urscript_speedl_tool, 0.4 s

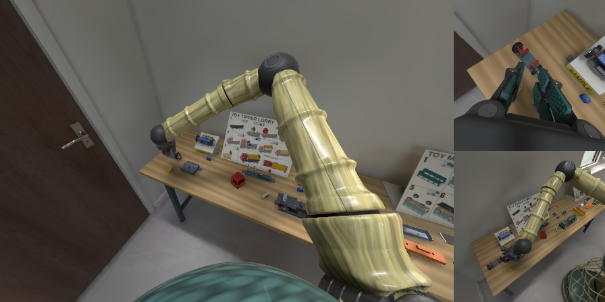R -318 533 655, -21 79 58, 97 9 23, 28. Base. Head -16 40. Camera 675, 0 64 77, 100 0 0

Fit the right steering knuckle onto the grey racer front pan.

speedl(in_tool([-0.032, -0.039, 0.053, -0.67, -0.05, 0.86]), a=5)
rq_move(191)
set_base([0.000, 0.000, 0.000])
set_head([0.00, 0.00])
